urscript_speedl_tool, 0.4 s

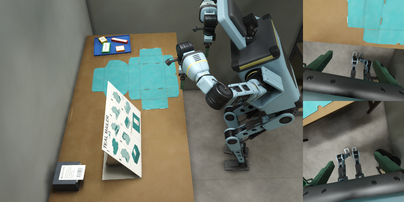R 305 1177 1516, 0 100 0, 13 0 99, 110. L 131 1129 1194, 0 100 0, 13 0 99, 110. Base. Camera 1323, -3 74 68, 100 4 0

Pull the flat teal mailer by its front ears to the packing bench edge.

speedl(in_tool([0.000, 0.000, 0.000, 0.00, 0.00, 0.00]), a=5) # right
rq_move(0) # right
speedl(in_tool([0.000, 0.000, 0.000, 0.00, 0.00, 0.00]), a=5) # left
rq_move(0) # left
set_base([0.014, -0.128, 0.191])
